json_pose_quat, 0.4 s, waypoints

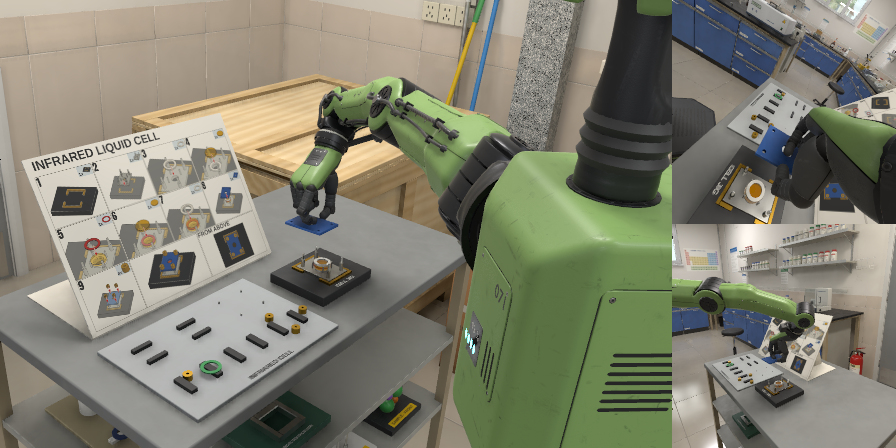R 207 -675 125, -5 10 -99, 69 73 4, 6, tips 18 32 107, 18 61 108, 6 45 64, -10 43 56. Base. Camera 320 457 658, -12 -90 -42, -99 10 7
{"arm": {"position": [0.207, -0.675, 0.125], "rotation": [0.043, -0.367, -0.928, -0.036], "gripper": 0.006, "thumb": [0.018, 0.032, 0.107], "index": [0.018, 0.061, 0.108], "middle": [0.006, 0.045, 0.064], "ring": [-0.010, 0.043, 0.056]}, "base": [0.000, 0.000, 0.000]}

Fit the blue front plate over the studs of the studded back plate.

{"arm": {"position": [0.180, -0.695, 0.142], "rotation": [0.032, -0.372, -0.927, -0.011], "gripper": 0.000, "thumb": [0.019, 0.043, 0.102], "index": [0.020, 0.051, 0.103], "ring": [-0.010, 0.043, 0.057]}}
